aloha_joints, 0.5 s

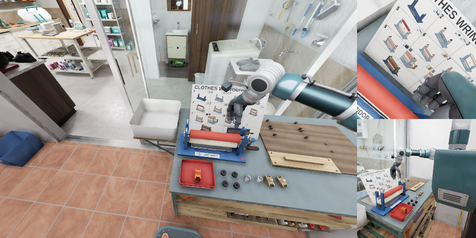R joints 100 53 -95 104 84 -79 44, 531 -172 240, -33 -4 -94, 94 12 -33, 56, tips 15 11 124, 21 82 126, 4 82 126, -13 83 122, -27 84 109. Torso joints 794. Base. Camera 134 8 636, 69 10 -72, 14 -99 0
[1.744, 0.923, -1.659, 1.815, 1.464, -1.371, 0.776, 0.58, 0.015, 0.011, 0.124, 0.021, 0.082, 0.126, 0.004, 0.082, 0.126, -0.013, 0.083, 0.122, -0.027, 0.084, 0.109, 0.794, 0.000, 0.000, 0.000]

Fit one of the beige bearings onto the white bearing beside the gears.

[1.697, 1.309, -1.572, 1.934, 1.642, -1.255, -0.013, 0.58, 0.015, 0.011, 0.124, 0.021, 0.083, 0.126, 0.004, 0.083, 0.126, -0.013, 0.083, 0.122, -0.027, 0.084, 0.109, 0.794, 0.000, 0.000, 0.000]
